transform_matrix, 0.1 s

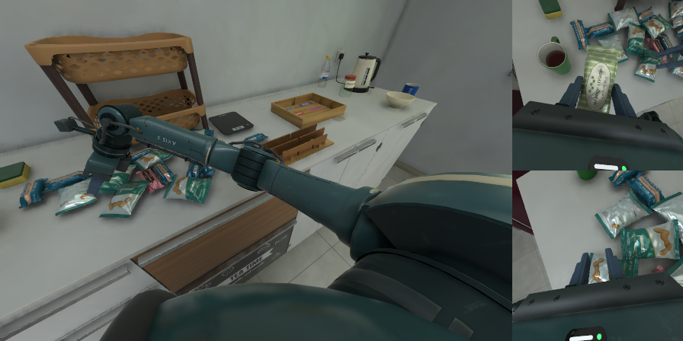R 572 164 1025, 14 63 -77, 97 -23 -1, 29. L 528 398 1121, 54 -25 -81, -42 -91 0, 52. Base. Head -30 42. Camera 102 -41 1347, 64 -37 -67, -50 -87 0
right matrix: 0.178 0.974 0.142 0.572 0.745 -0.227 0.627 0.164 0.643 -0.006 -0.766 1.025; gripper: 0.029
left matrix: 0.733 -0.417 0.537 0.528 -0.337 -0.909 -0.246 0.398 0.591 -0.001 -0.807 1.121; gripper: 0.052
base: 0.000 0.000 0.000
head: -0.524 0.733

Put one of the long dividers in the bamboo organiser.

right matrix: 0.177 0.974 0.142 0.572 0.745 -0.227 0.628 0.163 0.644 -0.006 -0.765 1.025
left matrix: 0.733 -0.417 0.538 0.528 -0.337 -0.909 -0.245 0.398 0.591 -0.002 -0.807 1.122; gripper: 0.051
base: 0.000 -0.005 0.001
